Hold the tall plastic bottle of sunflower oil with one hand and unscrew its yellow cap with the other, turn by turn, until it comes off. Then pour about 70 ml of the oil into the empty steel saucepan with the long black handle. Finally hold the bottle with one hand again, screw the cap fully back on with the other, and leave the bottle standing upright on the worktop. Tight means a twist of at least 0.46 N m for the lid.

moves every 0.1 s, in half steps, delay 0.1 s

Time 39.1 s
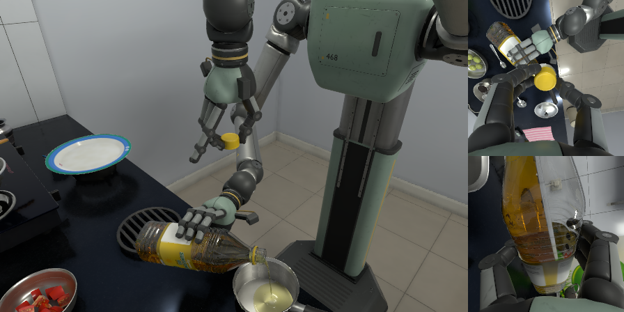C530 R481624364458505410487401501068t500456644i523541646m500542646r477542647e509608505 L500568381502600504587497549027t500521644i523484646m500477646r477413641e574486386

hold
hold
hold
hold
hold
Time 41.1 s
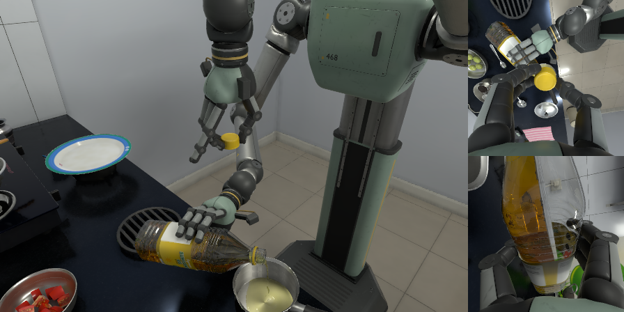C530 R481623364458504410488401501068t500456644i523541646m500542646r477542647e509607505 L500568381502600504587497549027t500521644i523484646m500477646r477413641e574486386

hold
hold
hold
hold
hold
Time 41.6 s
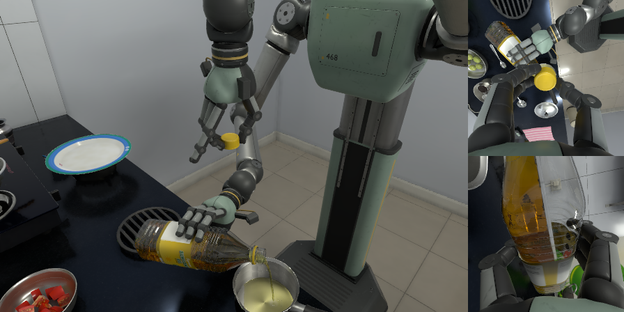C530 R481623364458504410488401501068t500456644i523541646m500542646r477542647e509607505 L500568381502600504587497549027t500521644i523484646m500477646r477413641e574486386

hold
hold
hold
hold
hold
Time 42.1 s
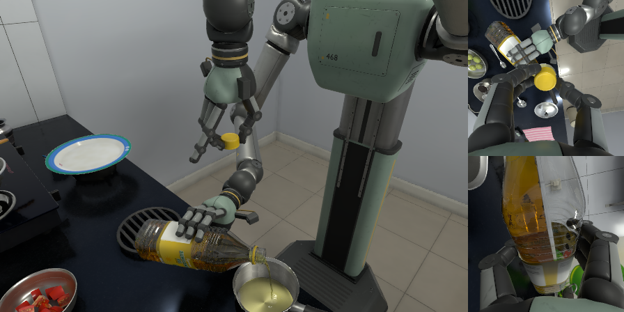C530 R481623364458504410488401501068t500456644i523541646m500542646r477542647e509607505 L500568381502600504587497549027t500521644i523484646m500477646r477413641e574486386

hold
hold
R503496501
R504498500500500500500
R504502500500500496500
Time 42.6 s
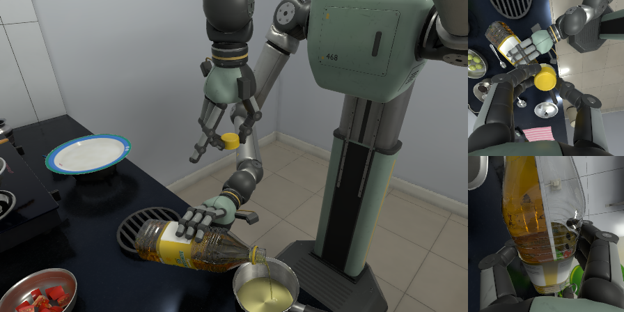C530 R481623364458504410488401501068t500456644i523541646m500542646r477542647e509607505 L500568381502600504587497549027t500521644i523484646m500477646r477413641e574486386

R503504501499500494500
R504504503499500494500
R504502503
R504500503499500498500
hold
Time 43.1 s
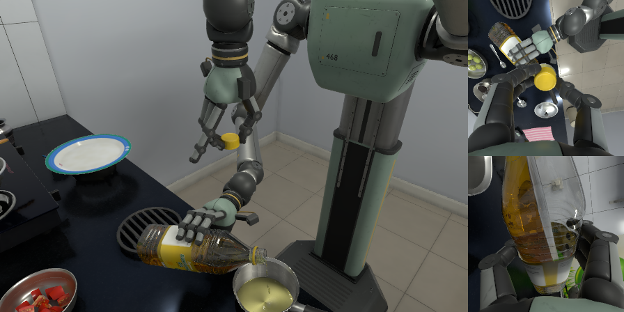C530 R481625364458506409483401502068t500456644i523541646m500542646r477542647e510608505 L500568381502600504587497549027t500521644i523484646m500477646r477413641e574486386

hold
hold
R503494501
hold
hold
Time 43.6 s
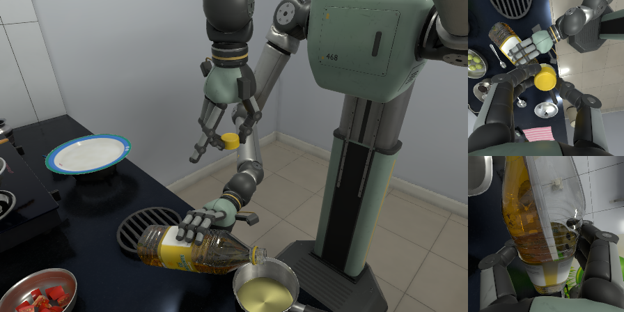C530 R481625364458505409482402502068t500456644i523541646m500542646r477542647e510608505 L500568381502600504587497549027t500521644i523484646m500477646r477413641e574486386

hold
hold
hold
hold
hold
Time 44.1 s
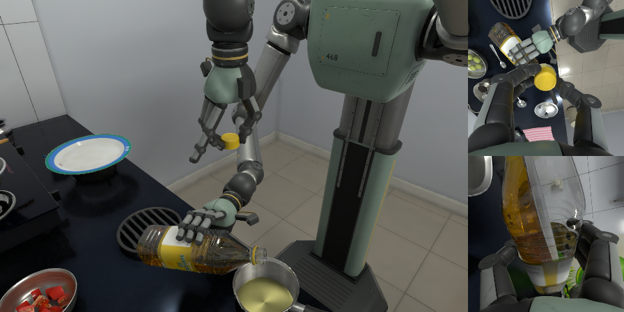C530 R481625364458505409482402502068t500456644i523541646m500542646r477542647e510608505 L500568381502600504587497549027t500521644i523484646m500477646r477413641e574486386

hold
hold
hold
hold
hold
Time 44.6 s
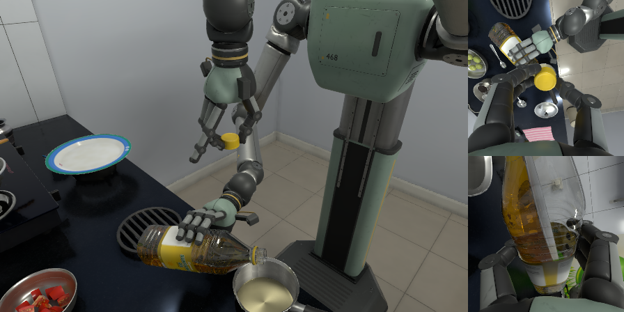C530 R481625364458505409482402502068t500456644i523541646m500542646r477542647e510608505 L500568381502600504587497549027t500521644i523484646m500477646r477413641e574486386

hold
hold
Lt500467484m500535482
R503496501500500500500
R505498502500500496500e495498496
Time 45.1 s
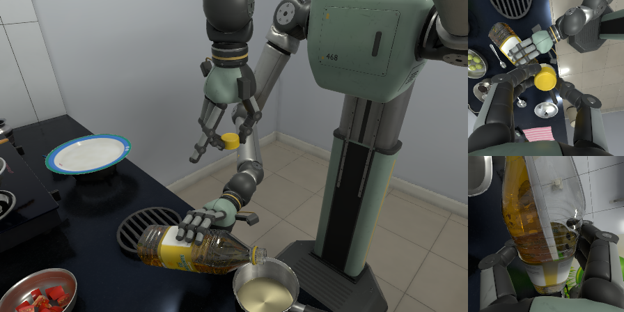C530 R481625364458505409482402502068t500456644i523541646m500542646r477542647e510608505 L500568381502600504587497549027t500522644i523484646m500477646r477413641e574486386

R507502501498500488500e500500496
R509504500494500481500
R513498502493500474500
R516484507493500472500
R514464513493500470500
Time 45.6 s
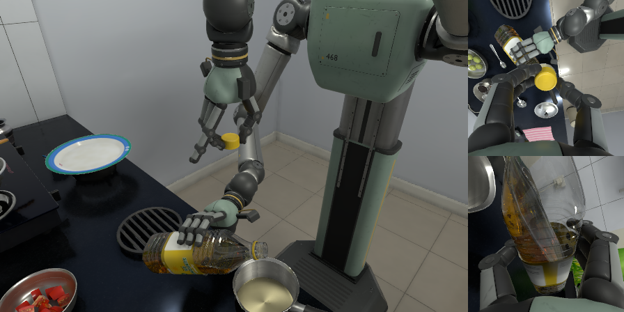C530 R483626364459509409465407506068t500456644i523541646m500542646r477542647e512609506 L500568381502600504587497549027t500522644i523484646m500477645r477413641e574486386

R514452517492498468500
R513448520493498467500e488496525
R516460521493498467500e492498523
R518476520493498467500e498500522
R518486520492496468500
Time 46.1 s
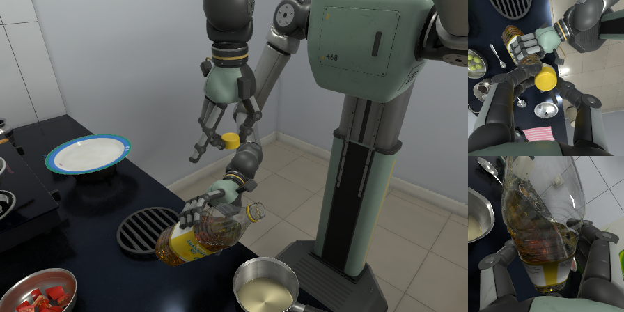C530 R486617369464516408437423511068t500456644i523541646m500542646r477542647e511609512 L500568381502600504587497549027t500522644i523484646m500477645r477413641e574486386

R518488520492496468500
R521488521493498467500
R523486521493498467500
R523486521493498467500
R522488520493498467500
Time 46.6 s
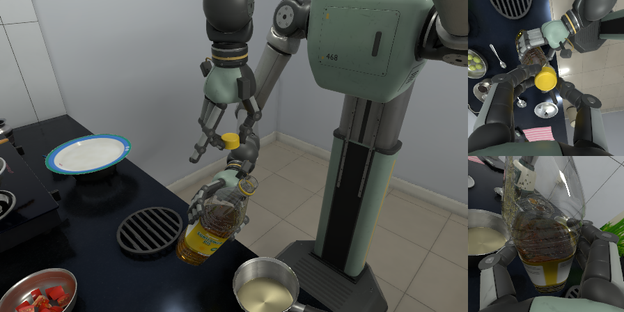C530 R491615375472520406415448514068t500456644i523541646m500542646r477542647e513610519 L500568381502600504587497549027t500522644i523484646m500477645r477413641e574486386

R522488520492498468500
R525492520492498468500
R525494520492498465500e503500519
R525496520492498465500
R523498521493498467500
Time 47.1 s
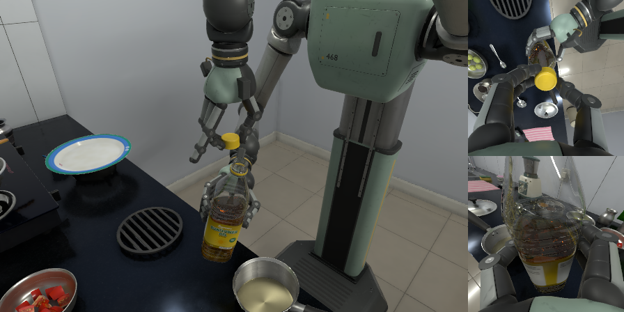C530 R497614380481521404403480515068t500456644i523541646m500542646r477542647e516611525 L500568381502600504587497549027t500522644i523484646m500477645r477413641e574486386

R523500517493498472500
R518498513494498481500
R511496508498498488500
R506496503
hold
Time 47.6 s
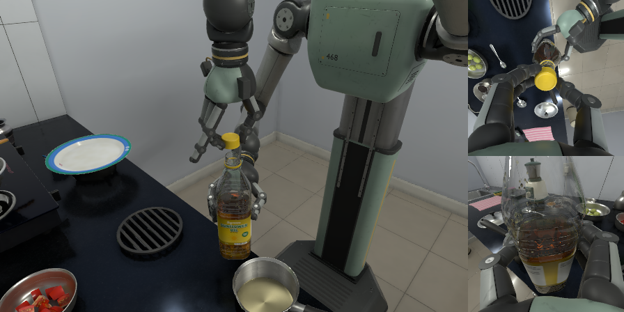C530 R501614384486520403401501514068t500456644i523541646m500542646r477542647e519611530 L500568381502600504587497549027t500522644i523484646m500477645r477413641e574486386

hold
hold
hold
hold
hold
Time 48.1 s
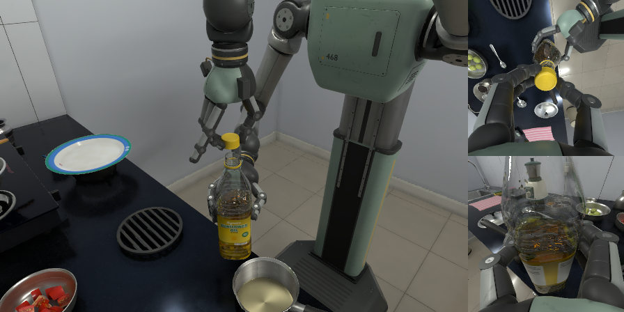C530 R501614383487520403401500514068t500456644i523541646m500542646r477542647e518611530 L500568381502600504587497549027t500522644i523484646m500477645r477413641e574487386

hold
hold
hold
hold
hold
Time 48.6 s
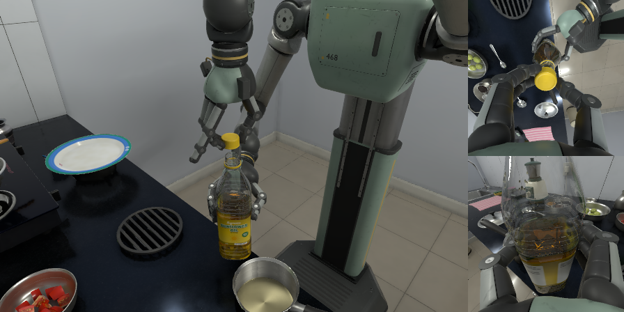C530 R501614383486520403401500514068t500456644i523541646m500542646r477542647e518611530 L500568381502600504587497549027t500522644i523484646m500477645r477413641e574486386

hold
hold
hold
Lt500466482i500525488m500533483
hold
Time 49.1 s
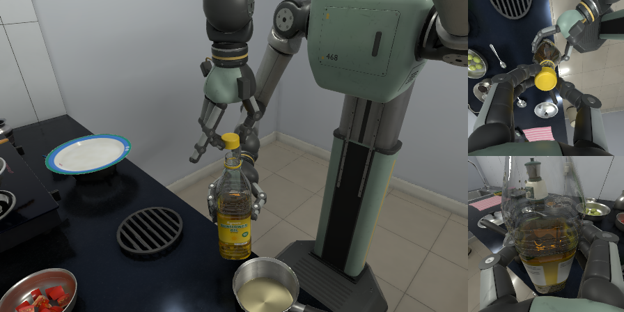C530 R501614383486520403401500514068t500456644i523541646m500542646r477542647e518611530 L500568381502600504587497549027t500522644i523484646m500477645r477413641e574486386

hold
L507512501e499502498
L510524501
L508524502
L505516502
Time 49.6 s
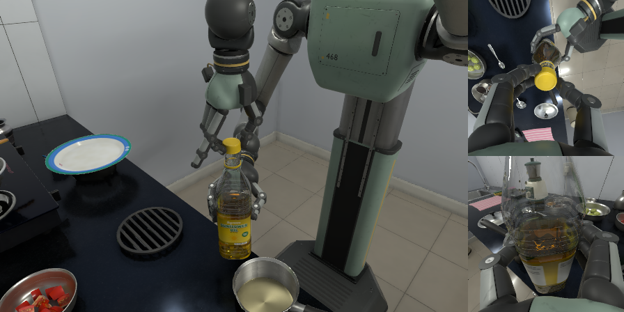C530 R501614384486520403401500514068t500456644i523541646m500542646r477542647e519611530 L501572381502600504587497549027t500522644i523484646m500477645r477413641e575487385

L504510503
L504504503
L504500503
hold
hold
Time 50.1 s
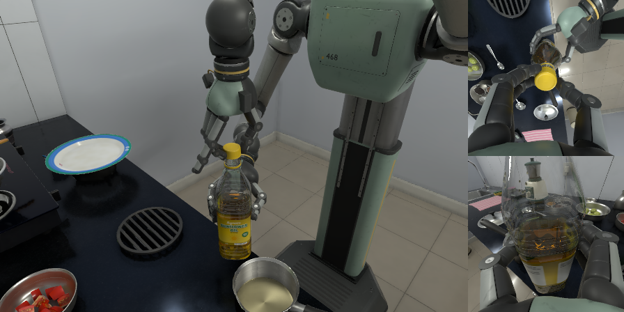C530 R501614383486520403401500514068t500456644i523541646m500542646r477542647e519611530 L501574381502600504587497549027t500522644i523484646m500477645r477413641e575488383

L505500502
L505502502
L504504503
L504504503
L504506503
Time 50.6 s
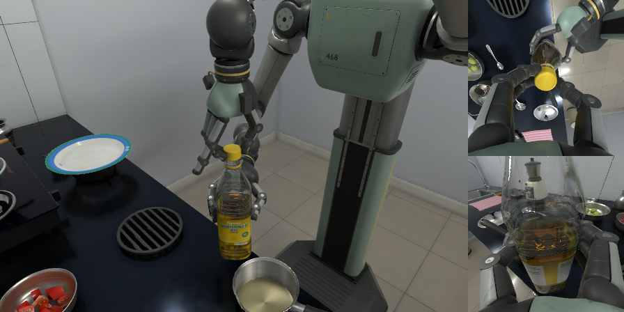C530 R501614383486520403401500514068t500456644i523541646m500542646r477542647e519611530 L501575382502600504587497549027t500522644i523484646m500477645r477413641e575489383

L503508501
L504510500
L505510502
hold
hold
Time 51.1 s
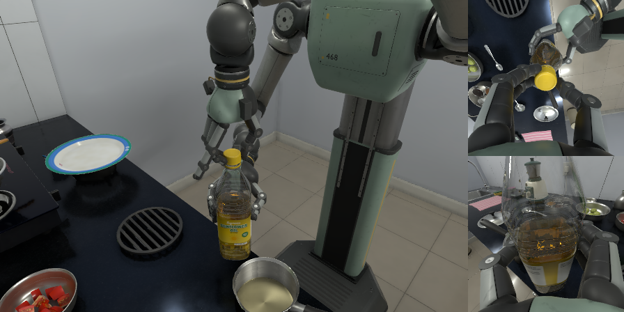C530 R501615383486520403401500514068t500456644i523541646m500542646r477542647e519611530 L501578382502600504587497549027t500522644i523484646m500477645r477413641e574490382

hold
L501498502499546503500
L500500500500592504500
L498500501500612504500e497478524
L499500503500612504500
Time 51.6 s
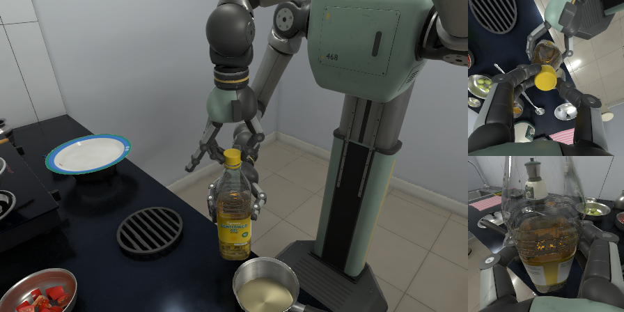C530 R501615383486520403401500514068t500456644i523541646m500542646r477542647e519611530 L500578381502600504600498508027t500522644i523484646m500477645r477413641e574488383

L500498504500612504500
L500500504500610504500
R503494501500500500500 L500500504501612506500e496498509
L501500506501612506500e496506500
L503500505500612504500e496504502
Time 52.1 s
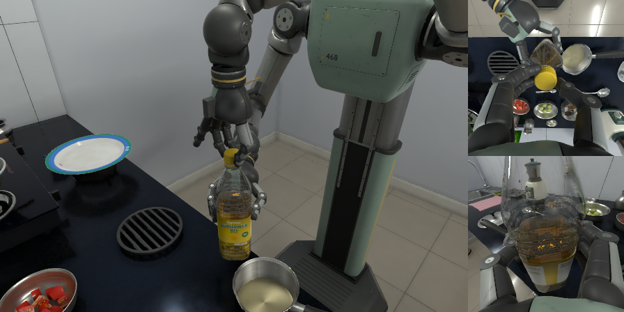C530 R501614384486520403401500514068t500456644i523541646m500542646r477542647e519611530 L499578382501600504557502418027t500522644i523484646m500477645r477413641e574483389

L503498505500610504500e495502503
L506500506502612504500e496502502
L506500506502612504500e498502501
L507500505500612504500e500502500
L507498505500612504500e501502497
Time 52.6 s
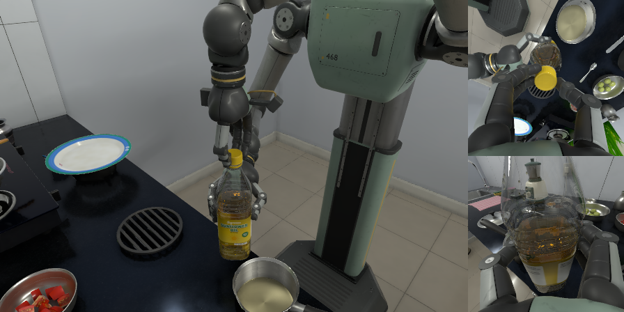C530 R501614384486520403401500514068t500456644i523541646m500542646r477542647e519611530 L499578383502600504458504409027t500522644i523484646m500477645r477413641e574483390

L509498504502612504500e500500500
L509500504502612504500e502500499
L511500503500612504500e501502497
L510498501500612504500e501502497
L509500500502612504500e500504496
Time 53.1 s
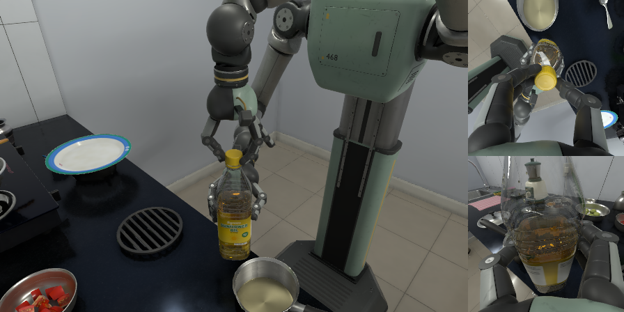C530 R501614383486520403401499514068t500456644i523541646m500542646r477542647e519611530 L500578384501600503401501490027t500522644i523484646m500477645r477413641e575482389

L509500500502610504500e500504496
L509500500502596504500e500500500
L508498498499580503500e498502501
L506498499499572503500e497504499
L506498499501568502500e495508496
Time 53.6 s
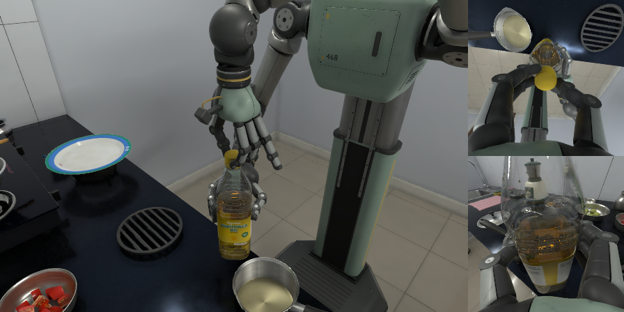C530 R501614383486520403401499514068t500456644i523541646m500542646r477542647e519611530 L501578384501600503429498571027t500522644i523484646m500477645r477413641e576481389

L506500499501560502500
L506500499501552502500e496504502
L504498500501532502500
hold
hold
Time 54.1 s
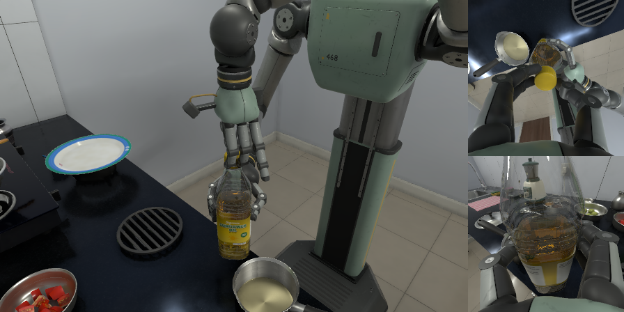C530 R501614383484520403401499516068t500456644i523541646m500542646r477542647e520612529 L501578383501600504463496593028t500522644i523484646m500477645r477413641e576482388

hold
Lt500481493i500513495m500518494
Lt500501500i500501500m500501500r500499500
Li500499500m500499500
hold
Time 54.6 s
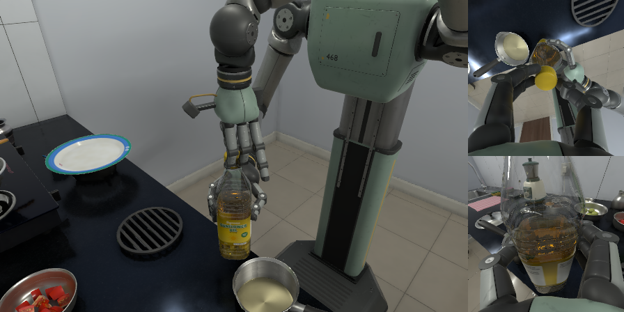C530 R501614383484520403401500516068t500456644i523541646m500542646r477542647e520612529 L501578383501600504463496593031t500525644i523483646m500477646r477413641e576482388

Lt500499500m500499500
Li500499500m500499500r500501501
Lt500503500i500495500m500496500r500501501
Lt500509500i500486500m500490500r500493495
Lt500514499i500481500m500487500
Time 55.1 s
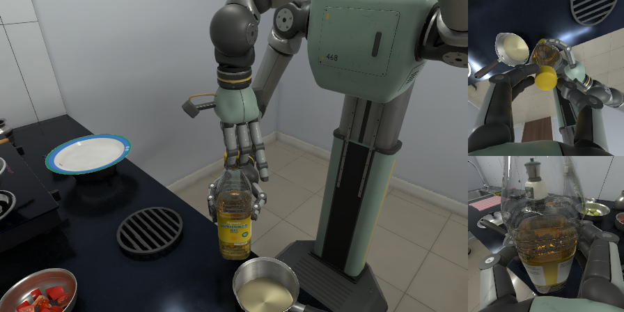C530 R501614383486520403401500514068t500456644i523541646m500542646r477542647e519612530 L501578383501600504465496593036t500527645i523479646m500473646r477413641e576482388

Lt500513500m500488501r500488491
Lt500508500i500491500m500493500r500489491
Lm500498500r500491493
Lm500501500r500494494
Lr500496496
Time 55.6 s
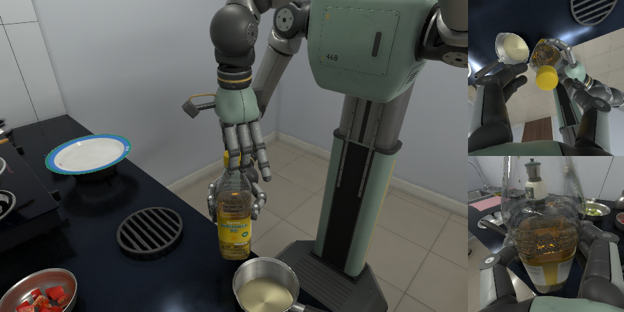C530 R501614383486520403401500514068t500456644i523541646m500542646r477542647e518612530 L501578383501600504465496593061t500539645i523462646m500461646r477402633e576482388

Lr500496496
hold
Lr500496496
hold
L504494500
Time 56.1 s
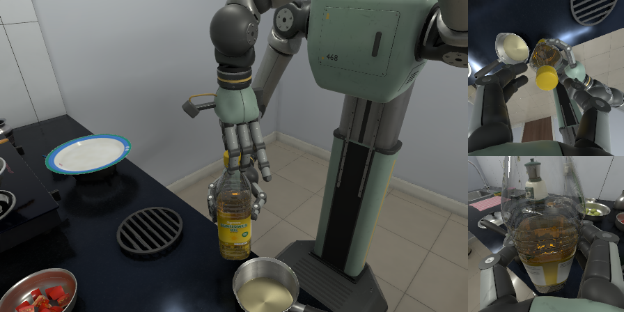C530 R501614383486520403401500514068t500456644i523541646m500542646r477542647e518612530 L501578383501600504465496593060t500540645i523462646m500462646r477402633e576482388

L504486500
L504470500r500494494
L505456502
R494494501500496500500 L517448506
R477492496498490501500 L539450513r500496496
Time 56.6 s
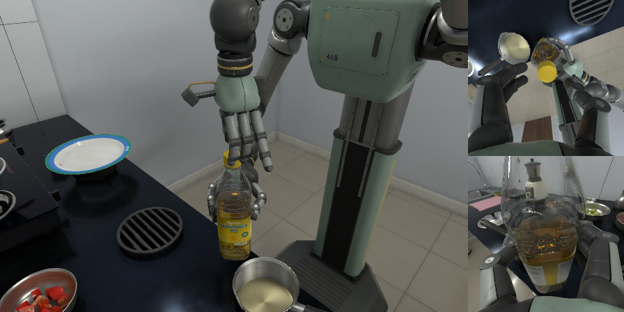C530 R501614383487520403401501514068t500456644i523541646m500542646r477542647e519612530 L502571383501600504465496593060t500540645i523462646m500462646r477401632e578479389

R449492487496482502500 L559460520
R423494481496474502500 L572474522
R403496478498468501500 L566482521
R395500476500464500500e398436440 L551488518
R402504479500466500500e408432428 L529492511499500498500r500496496
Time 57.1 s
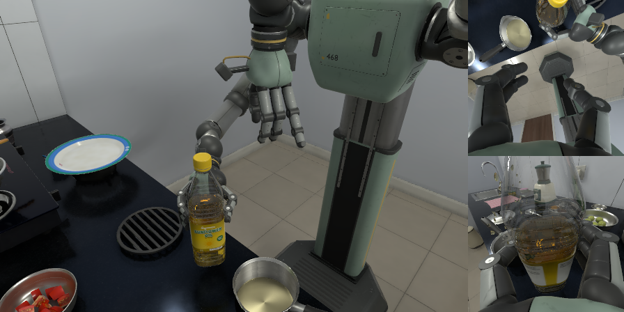C530 R483615379509517402400500491068t500456644i523541646m500542646r477542647e502604524 L517563388500600504465496593060t500540645i523462646m500462646r477402633e592470386

R411508483500470500500e423432419
R434516488500478500500e448446426 L506498503
R470526496500488500500e477472451
R498532501e495492475 Lr500496496
R505524502
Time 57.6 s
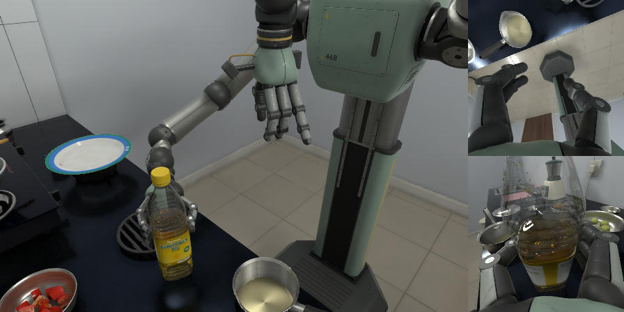C530 R466621375529517406404501471068t500456644i523541646m500542646r477542647e486590507 L518563389501600504465497593060t500540645i523462646m500462646r477402633e594469385

R503512501
R503506501
R503502501 Lr500496496
hold
Lr500494494
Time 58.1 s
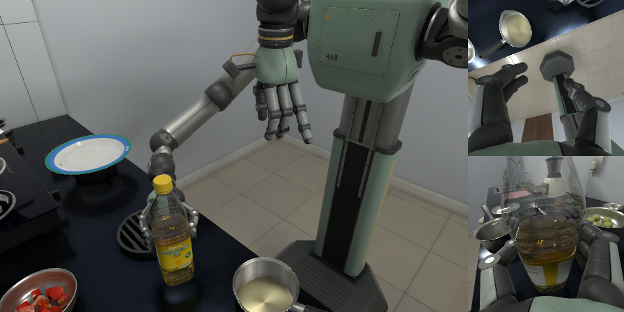C530 R467625375529516406404501471068t500456644i523541646m500542646r477542647e487591505 L519563389501600504465497593060t500540645i523462646m500462646r477402633e594469385

hold
hold
R503500501t500524496i500488499m500488499r500488499 Lr500496496
Rt500501500i500500501m500500501r500500501
Rt500499500i500501500m500501500r500501500
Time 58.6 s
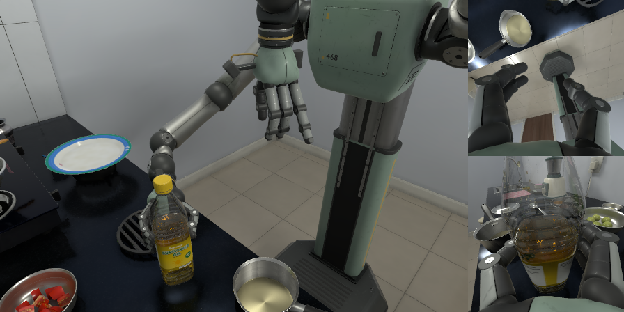C530 R467625375529516406404501471069t500455644i523542646m500542646r477542647e487591505 L519563389501600504465497593060t500540645i523462646m500462646r477401632e594469385

R503500501500500500500
Rt500501500i500500499m500500499r500500499
Rt500501500i500501500m500501500r500501500 Lr500496496
Rt500498500i500505500m500505500r500504500
Rt500495501i500509501m500508501r500509500
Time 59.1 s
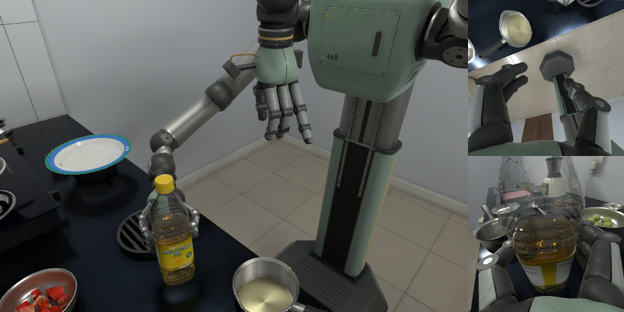C530 R467625375529516406404501471075t500451644i523544646m500544646r477545647e487591505 L519563389501600504465497593060t500540645i523462646m500462646r477402633e594469385

Rt500490500i500511500m500510500r500510499
Rt500490500i500509500m500508500r500509499 Lr500496496
Rt500495500r500505500
Rm500503500
hold
